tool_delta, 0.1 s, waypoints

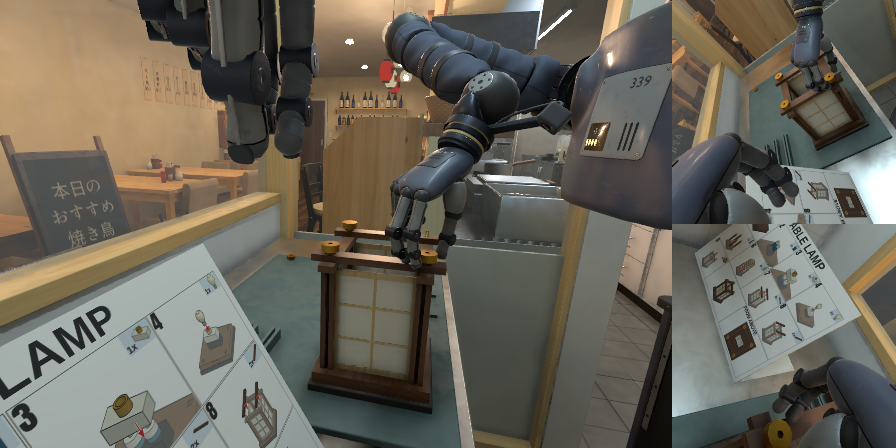R 122 144 432, 0 100 0, -86 0 -50, 38, tips 14 21 124, 23 73 125, 6 74 125, -10 40 63, -22 40 58. L -32 -4 152, 0 100 0, -5 0 -100, 20, tips 15 -29 124, 24 -65 125, 6 -64 125, -10 -40 66, -21 -39 60. Base. Camera 380, 1 24 97, 100 -2 0

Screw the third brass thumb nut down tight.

R499500498500500500501t500500500i500500500m501502501r500500501l501500501 L500499500500500500501t500500500i500500500m500500500r500500499l501500499 B501500500
